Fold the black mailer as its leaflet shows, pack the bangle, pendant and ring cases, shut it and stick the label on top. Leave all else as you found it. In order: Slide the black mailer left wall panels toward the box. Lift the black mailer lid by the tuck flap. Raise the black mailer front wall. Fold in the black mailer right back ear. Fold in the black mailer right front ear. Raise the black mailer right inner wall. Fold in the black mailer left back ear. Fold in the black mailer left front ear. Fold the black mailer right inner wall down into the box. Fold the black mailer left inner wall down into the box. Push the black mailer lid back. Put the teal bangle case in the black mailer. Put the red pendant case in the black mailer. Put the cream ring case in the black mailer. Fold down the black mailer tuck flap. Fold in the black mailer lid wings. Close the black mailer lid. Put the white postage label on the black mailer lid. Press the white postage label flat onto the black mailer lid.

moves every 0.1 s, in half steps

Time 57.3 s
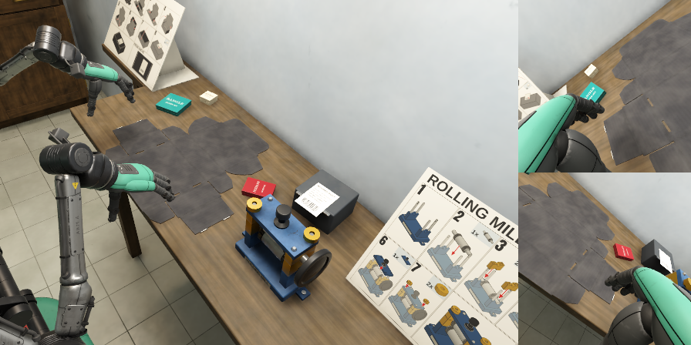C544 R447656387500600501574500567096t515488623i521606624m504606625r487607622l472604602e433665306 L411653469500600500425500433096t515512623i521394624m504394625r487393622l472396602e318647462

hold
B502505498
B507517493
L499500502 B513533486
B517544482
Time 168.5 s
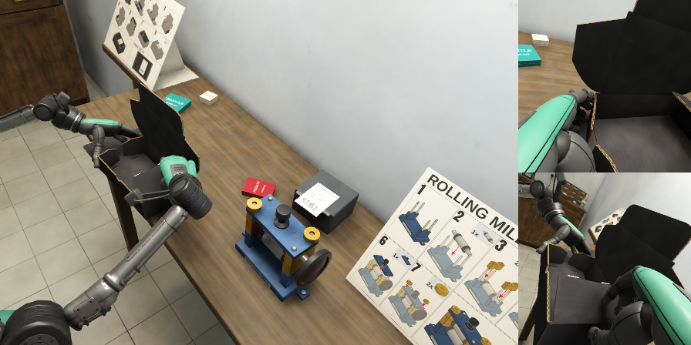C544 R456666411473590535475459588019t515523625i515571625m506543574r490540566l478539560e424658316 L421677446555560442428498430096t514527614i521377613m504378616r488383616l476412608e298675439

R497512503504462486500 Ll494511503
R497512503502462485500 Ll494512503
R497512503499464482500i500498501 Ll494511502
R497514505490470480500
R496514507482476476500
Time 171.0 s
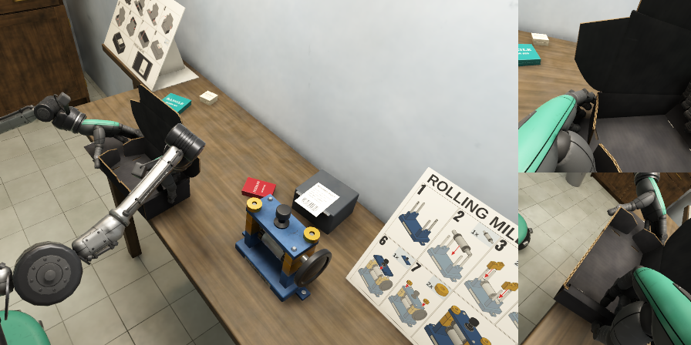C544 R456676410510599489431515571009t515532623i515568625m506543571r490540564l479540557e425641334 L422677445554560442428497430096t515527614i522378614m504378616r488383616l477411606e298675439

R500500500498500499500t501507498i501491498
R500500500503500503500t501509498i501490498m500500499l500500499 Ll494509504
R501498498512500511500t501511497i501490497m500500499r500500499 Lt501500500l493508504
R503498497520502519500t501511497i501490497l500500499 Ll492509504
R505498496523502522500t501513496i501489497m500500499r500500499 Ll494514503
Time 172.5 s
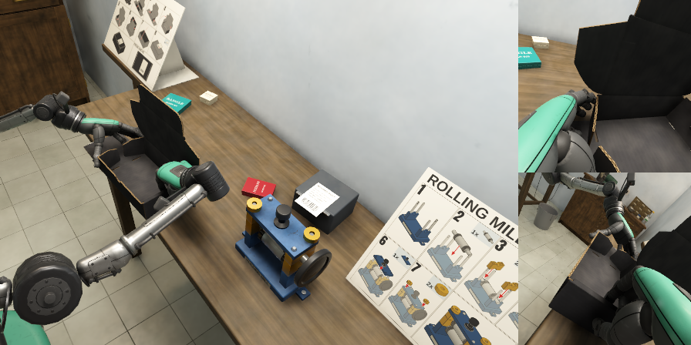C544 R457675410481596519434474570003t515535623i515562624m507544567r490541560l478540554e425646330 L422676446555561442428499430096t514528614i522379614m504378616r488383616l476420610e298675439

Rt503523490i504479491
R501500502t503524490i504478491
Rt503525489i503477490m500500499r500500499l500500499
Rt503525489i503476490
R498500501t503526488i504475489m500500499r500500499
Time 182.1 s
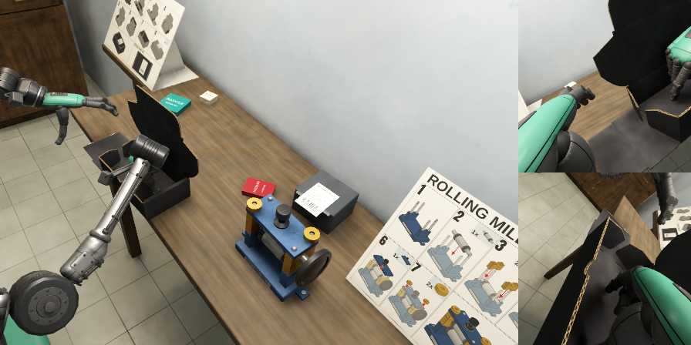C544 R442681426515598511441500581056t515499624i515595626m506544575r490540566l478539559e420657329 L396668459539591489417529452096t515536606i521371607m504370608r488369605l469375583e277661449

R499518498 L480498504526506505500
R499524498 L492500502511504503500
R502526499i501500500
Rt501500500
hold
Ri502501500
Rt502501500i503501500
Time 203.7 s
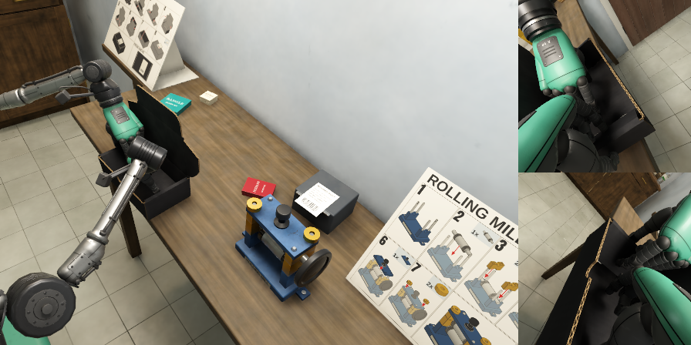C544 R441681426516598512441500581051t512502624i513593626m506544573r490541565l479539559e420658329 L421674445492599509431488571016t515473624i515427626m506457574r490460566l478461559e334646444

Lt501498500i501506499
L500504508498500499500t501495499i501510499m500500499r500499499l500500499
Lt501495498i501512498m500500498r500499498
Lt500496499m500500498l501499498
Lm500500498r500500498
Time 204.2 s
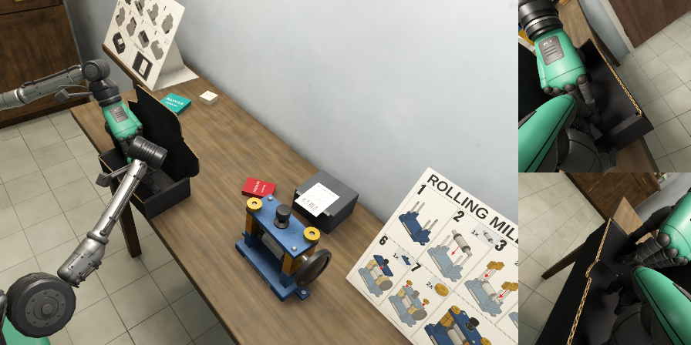C544 R441681426516598512441500581051t512503624i513593626m506544573r490541565l479539559e420658329 L421674446493600507431490572008t516467623i515431625m507457572r490459564l479461558e333647445

hold
Lt500499500i501507499
hold
Lt500498500
Li501507499
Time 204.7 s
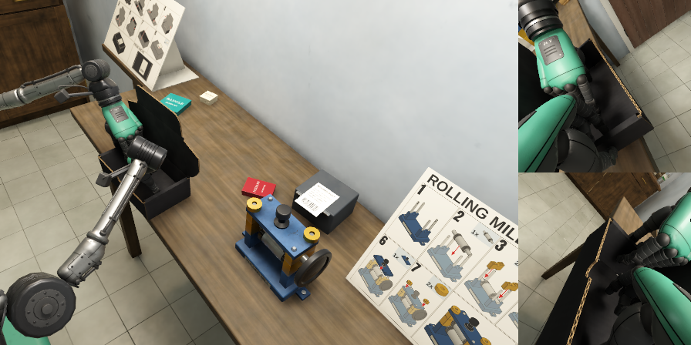C544 R441681426516598512441500581051t512503624i513593626m506544573r490541565l479539559e420658329 L421674446493599507431490572007t516466623i516432625m507457571r490459563l479460557e333647445

hold
L503504503501500502500t500497499i501508498
L503504503503500503500t500495499i501510498m500500499l500500499
L505504503504500505500t500494498i501511497r500500499
L505504503504500505500i501511497
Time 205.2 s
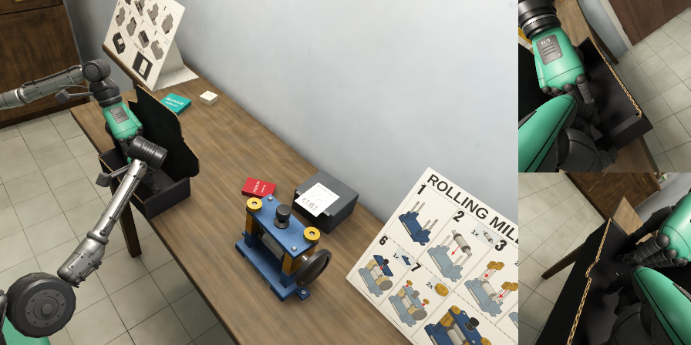C544 R441681426516598512441500581051t512503624i513593626m506544573r490541565l479539559e420658329 L421674446491599509431487571005t516465623i515433625m507457570r490460563l479460556e333647445

L505504503504500505500t500493498i501513497
L503504503506500505500t501491498i502513497m500500499r500499499l500500499
L504504505501500502500t501490497i502514496
L502504508491500492500t501489496i502515496
L500504508482498482500t501488496i502516495m500499499r500500499
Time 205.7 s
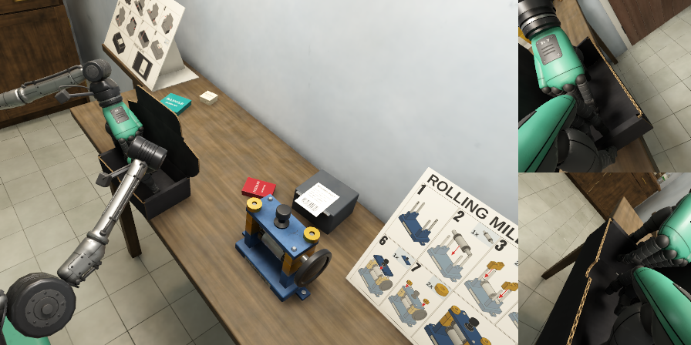C544 R441681426516598512441500581051t512503624i513593626m506544573r490541565l479539559e420658329 L421674446493599508431489572004t516465623i515435625m507457569r490459561l479460555e333646445

L498502509477498478500t501486495i502518495
L500502508477500478500t502485495l500500499
L500502508477500478500t502484494i503519494m500500499r500500499
L500502508479500477500t502483494i504520493
L500502508477500478500t502481493i504521492l501499499
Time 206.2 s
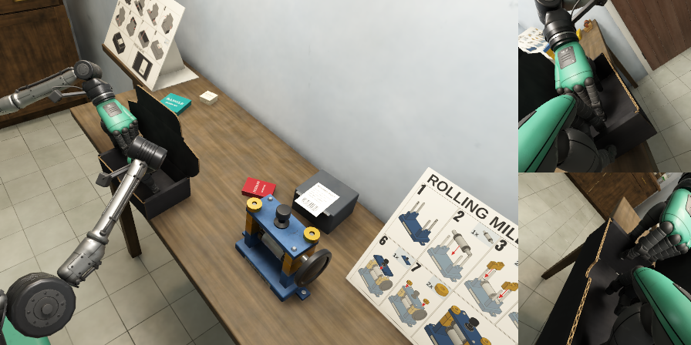C544 R441681426516598512441500581051t512502624i513593626m506544573r490541565l479539559e420658329 L420674446513599488431517571002t516463623i516436625m507456567r490459560l478460554e326654446

L502502506480500483500
L503502503489500491500t502480492i503523491m500500499r500499499
hold
Lt502478491i503524490
Lt502477490i503525490m500500499r499500499l500500499
L505504503501500502500t502480492i503521492
L507504502507500510500t501492498i502508498r500500499
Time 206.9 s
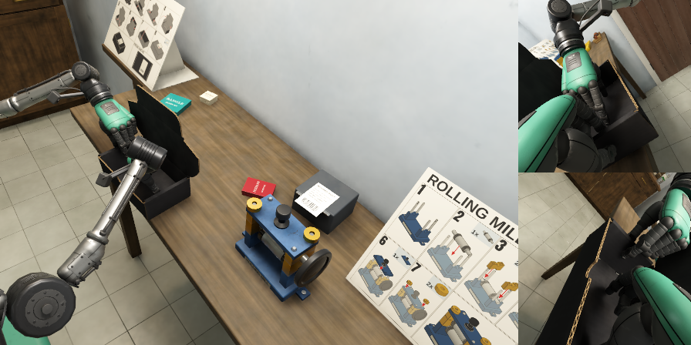C544 R441681426516598512441499581051t512502624i513593626m506544573r490541565l479539559e420658329 L420674446518597482433526569002t515463623i515437625m507456566r490458559l479459553e324656445

L508504500516500518500t500501500i501499500m500500501r501500501l500500501
L510504497524500524500i501499500
L510506497525500526500
L510508499525500526500
L508508500522500525500
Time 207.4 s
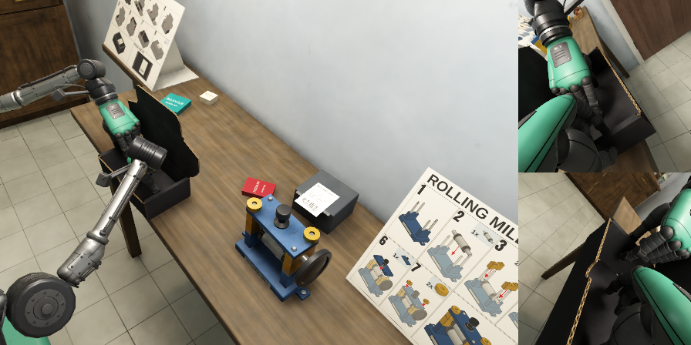C544 R441681426516598512441500581051t512502624i513593626m506544573r490541565l479539559e420658329 L421674446500600500430500572006t515466624i516434625m507456567r491458560l478459554e330650445

L506506500515500516500
Lt501498499i500503499
Lt501497499
L504506505501500502500
Lt500502501i500501500m499500507r499501506l500502506
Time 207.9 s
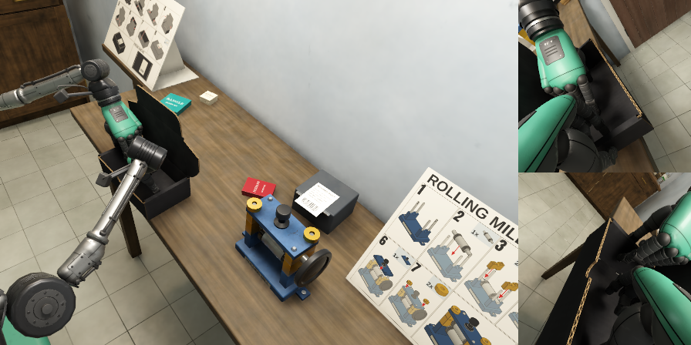C544 R441681426516598512441500581051t512502624i513593626m506544573r490541565l479539559e420658329 L421674446493599507431490571006t516466623i516434625m507456567r491458560l478459554e333647445

Lt500498500i500505499r499501505l501502505
Lt501488496i502514496m500500503r499501502l501501502
L505506503503500503500t503475490i504527490m500500497r500500497l501499498
L505506503504500505500t504466482i506536482m500500497l501500497
L505506503504500505500m500500497r500500497l500500498
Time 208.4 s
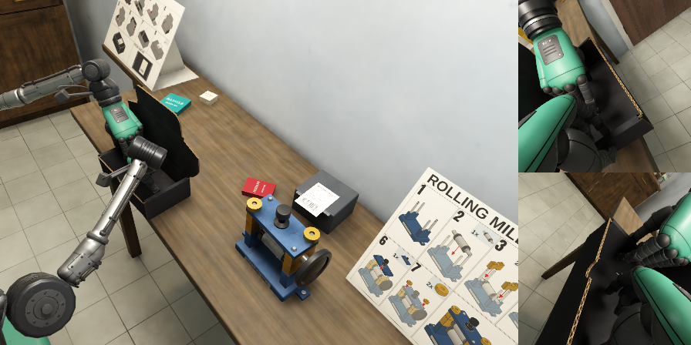C544 R441681426516598512441500581051t512502624i513593626m506544573r490541565l479539559e420658329 L421674446491599509431488571003t516465623i516437625m506456570r490459562l479460556e333647444

L503506503504500505500t504465482i506535482m500500497r500500497l500500498
L503506503506500507500m500500497l500500498
L504506505501500502500m500500497r500499497l500499498
L502506506491500492500i506532483m500500497l500499498
L502502506482500482500t505465481i506528485m500500497r500499498l500499498e474518510
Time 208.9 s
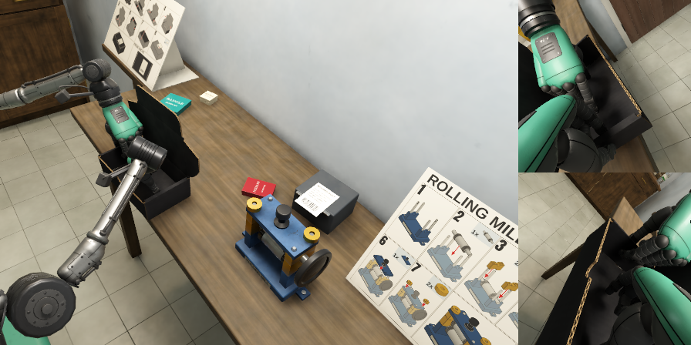C544 R441681426516598512441500581051t512502624i513593626m506544573r490541565l479539559e420658329 L420674446491599509431488571000t516462622i516444623m506456566r490459558l479460553e333647445

L502502506479500479500
L502502506477500478500m500499498r500499498l500499499
L502502506477500478500
L504502505477502478500i506530484r499499499l500499499
L503500503477502478500t504469483
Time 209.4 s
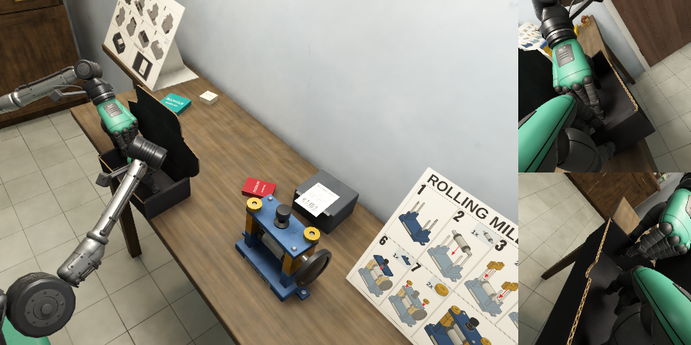C544 R441681426516598512441499581051t512502624i513593626m506544573r490541565l479539559e420658329 L420674446510599490431514571000t516459622i516442624m506455563r490458556l478459551e326653446

L505500503480500481500
Li506531482r500499500
hold
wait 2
L505504503500500500500
hold
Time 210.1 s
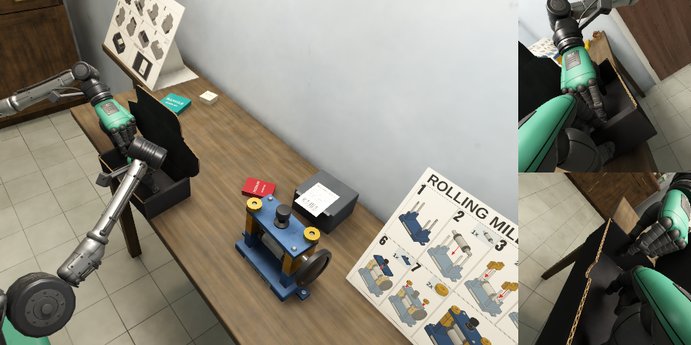C544 R441681426516598512441499581051t512502624i513593626m506544573r490541565l479539559e420658329 L420674447518597482432525569000t516459622i516442624m506455563r490457556l478458551e324656445

hold
hold
L505504503
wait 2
Lt505471484i506532481
L505504503501500502500t504477489i505525487
L508502500504500507500t501492497i501509497
L511500497510500512500t500501500i501500500
L511500497515500516500t500501500i501499500
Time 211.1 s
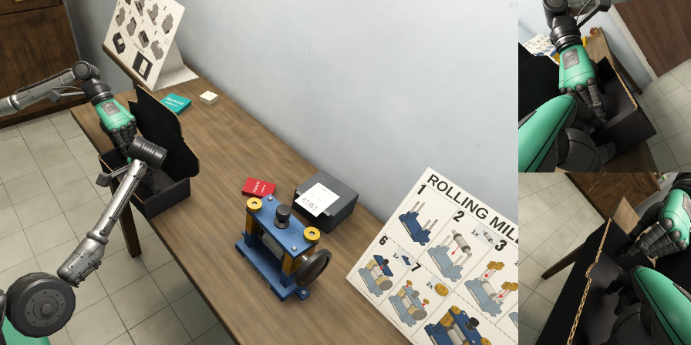C544 R441681426516598512441499581051t512502624i513593626m506544573r490541565l479539559e420658329 L420674446514598486431520570000t516461622i516441625m506455563r490457556l478458551e325655446

L510502497518500518500i500499500
L508506500518502518500
L508506500515500516500
L506508500510500512500t500497499
L506512500t500496499
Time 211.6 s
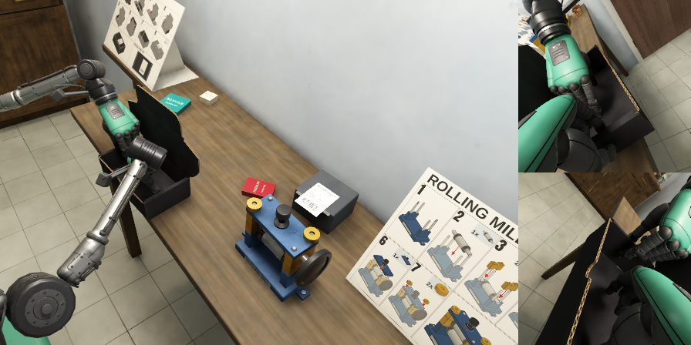C544 R441681426516598512441499581051t512502624i513593626m506544573r490541565l479539559e420658329 L420674446501600499430501572000t515463623i516440625m506455563r490457556l478458551e329650446

L505516503
L505516503t500503501i499499500m500501512r500503510l501503509
L505516503t500499500i500503499m500501510r500503508l501503507
L505520503t501496499i501507498m500500505r500501503l501501503
L505526503t500505502i500499501m499499506r500500502l500500502
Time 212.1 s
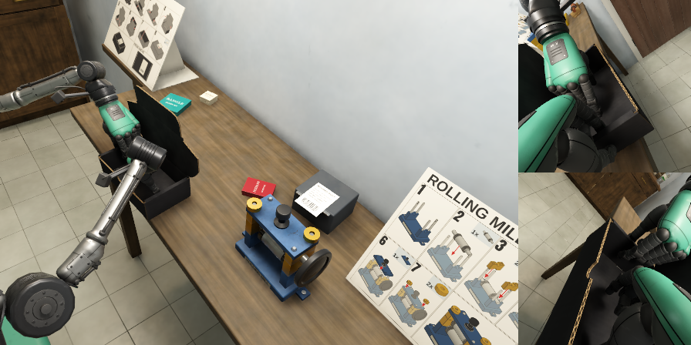C544 R441681426516598512442500581051t512502624i513593626m506544573r490541565l479539559e420658329 L420675446502600500430501572000t515464623i516441624m507457567r490460563l479461557e329650445

L505528503r500500502
Lt499506502i499496502m499500508r500501503l500500502
L504526505t499502500i499498500m500499509r500500502l500500501
Lt500500499m500499510
Lt500499499m500498511
Lm499498512
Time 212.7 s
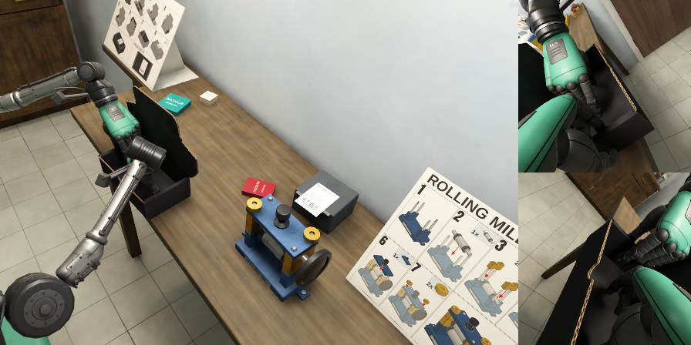C544 R441681426517598512442500581051t511502624i513593626m506544573r490541565l479539559e420658329 L421675446502600500430502572006t515469624i515438625m507458568r490460566l478461559e329651445

L507508504498500501500i500501500m499498513
L507508504i500501500m499497513
L507512504499500502500m500496512
Lm500495510
hold
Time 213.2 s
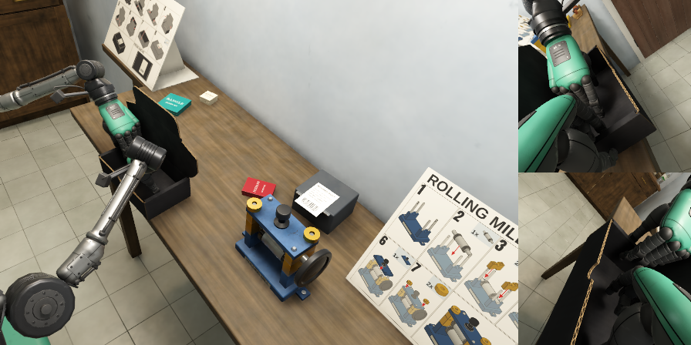C544 R441681426516598512442500581051t512502624i513593626m506544573r490541565l479539559e420658329 L421674446503600500430503572005t515468624i515439625m507457576r490460566l478461559e329651446

hold
Lm499497507
L507506504500500500500
Lm499497506
L506508505m499497505
L503506503499500502500m500501495
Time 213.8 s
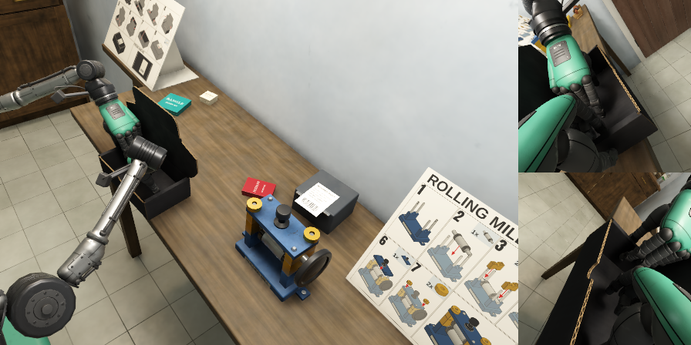C544 R441681426516598512442500581051t512502624i513593626m506544573r490541565l479539559e420658329 L421674446504600500430503572007t515468624i515439625m506454582r490460566l478461559e329651446

Lm501503493
Lm501504495
Lm501502495
Lm500501497
L505504503m500501497
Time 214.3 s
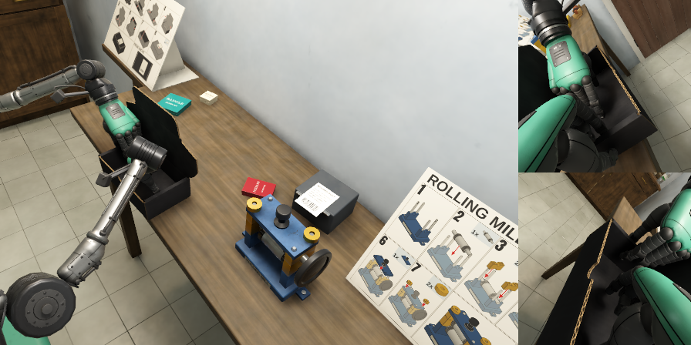C544 R441681426516598512441500581051t512502624i513593626m506544573r490541565l479539559e420658329 L421674446503600500430502572006t515468624i515439625m507456575r490460566l478461559e329651446

Lm500501498
Lm500500499
Lm500500501
Lt500501500i500497500
R505528496 L501516504499500502500t500507500i499492500
R506516498 L499532504500500506500t500510500i499489500
